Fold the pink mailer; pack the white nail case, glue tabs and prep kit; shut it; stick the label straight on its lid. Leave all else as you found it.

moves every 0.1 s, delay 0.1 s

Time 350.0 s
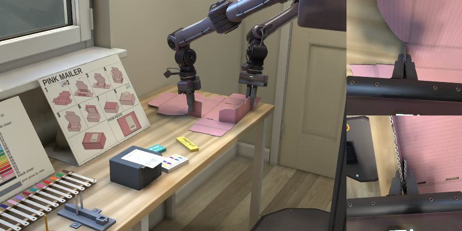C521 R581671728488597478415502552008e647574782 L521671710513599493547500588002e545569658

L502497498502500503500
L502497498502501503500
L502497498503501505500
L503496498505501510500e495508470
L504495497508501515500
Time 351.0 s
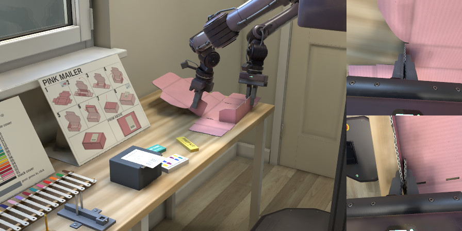C521 R581671728488597478415501552008e647574782 L524667708475596513547500588002e539574627

L508497496509501517500e497493483
L508498496509501517500
L508498497509502517500
L509499497509502517500
L509499496509502517500
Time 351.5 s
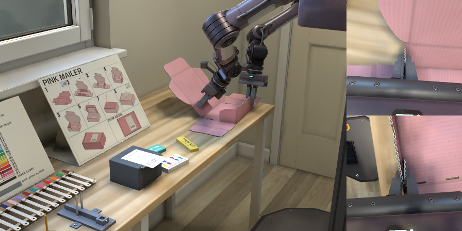C521 R582671728489597478415502552008e647574782 L528665706446579528546500589002e538571619

L509500496509502516500
L509502496508502515500e500493550
L511509495504501509500e506501537
L515516493
L517521491498502497500
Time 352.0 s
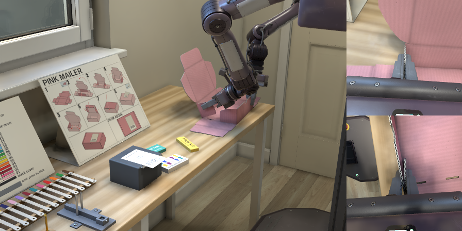C521 R582671728489597479415501552008e647574782 L532665704426556538546499589003e536566640

L513519493498503496500
L507513496
hold
L502507499
hold
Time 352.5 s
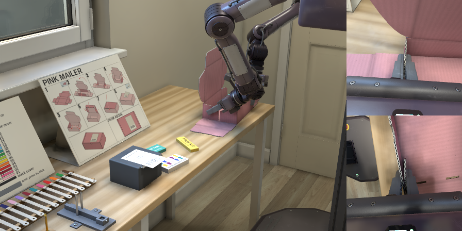C521 R582671728489597478415501552008e647574782 L537670701428558538546500589003e538569641

R499501500500500500540 L502506499499501499500
R499501500500500500540
R499501500501500500540
R499501500501500500540
R499501500500500500540
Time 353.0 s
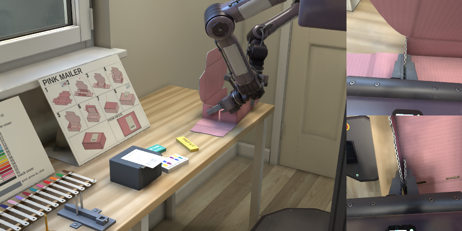C521 R582671728489597479415502552009e646574782 L537670701428558538546500589002e538569640

R500499499500500500537
hold
hold
hold
hold
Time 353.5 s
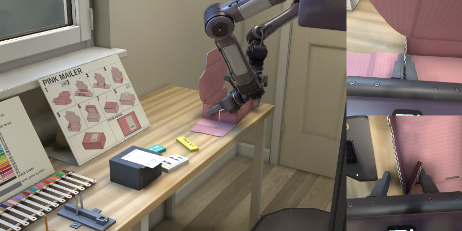C521 R581671728489597479415502552060e646574782 L537670701428559538546500589002e538569640

R501499501500499501500
R505498511500494501500
R508498520500490501500
R509498524501493501500
R511499522
